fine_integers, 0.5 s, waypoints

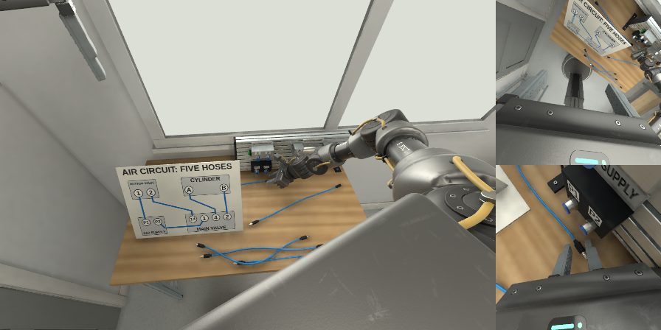R 555 -376 30, 49 34 -80, 66 -75 9, 26. L 451 81 677, 0 0 -100, 0 -100 0, 110. Base. Head -27 51. Camera 119 -35 808, 56 -29 -78, -46 -89 0
55453,-37608,2972,-26546,-10482,-9160,2583,45093,8142,67739,-31413,-10,10,11000,0,0,0,-4724,8903

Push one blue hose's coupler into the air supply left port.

55875,-37483,1620,-26591,-10474,-9155,2583,45005,8143,67768,-31414,-9,7,11000,19,0,1,-4713,8880
